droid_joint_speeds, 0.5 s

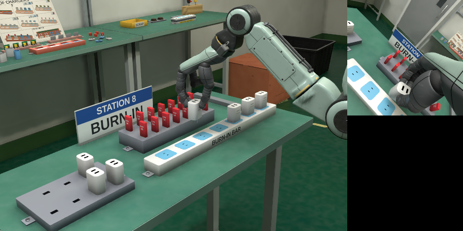R joints 8 2 130 2 -95 -1, 533 -33 137, 1 1 -100, 100 -9 1, 24, tips 20 36 149, 31 79 150, 9 78 150, -13 51 68. Torso joints 677. Camera 119 976 540, 40 -84 -38, -91 -42 -3

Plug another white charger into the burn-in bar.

[0.29, -0.18, 0.07, -0.08, 0.10, 0.11, 0.92, 0.000, 0.000, 0.000, 0.000, 0.000, 0.000, 0.000, 0.000, 0.000, 0.000, 0.000, 0.000, 0.000]
